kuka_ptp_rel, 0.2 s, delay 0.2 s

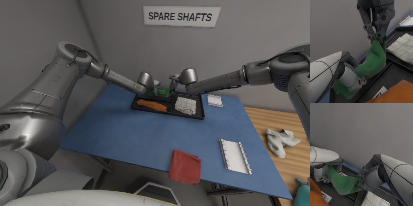R joints 96 35 -115 91 37 -32 119, 762 25 159, 7 29 -95, 99 9 10, 0, tips 17 40 135, 26 54 136, 9 54 137, -11 51 131. L joints 88 47 -116 93 35 -29 96, 756 131 89, 4 -7 -100, -97 24 -6, 1, tips 17 -38 133, 25 -58 136, 9 -53 135, -11 -58 130. Torso joints 836. Base. Head 12 46. Camera 138 18 635, 68 14 -72, 21 -98 0

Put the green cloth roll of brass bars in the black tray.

R: PTP_REL {A1 -0.04, A2 -3.31, A3 -0.74, A4 -5.16, A5 3.39, A6 1.98, A7 -2.15}
L: PTP_REL {A1 -0.06, A2 -0.82, A3 -1.32, A4 -3.80, A5 2.44, A6 3.21, A7 -2.21}
L: GRIP(0.0)
